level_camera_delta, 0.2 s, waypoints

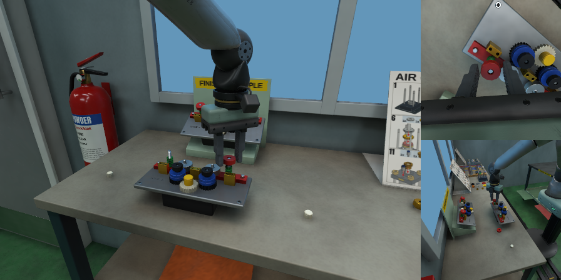R 39 240 461, 0 100 0, -92 0 -39, 36. Base. Camera 345, 0 39 92, 100 1 0

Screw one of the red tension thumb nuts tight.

R500499500500448500499 B500500500
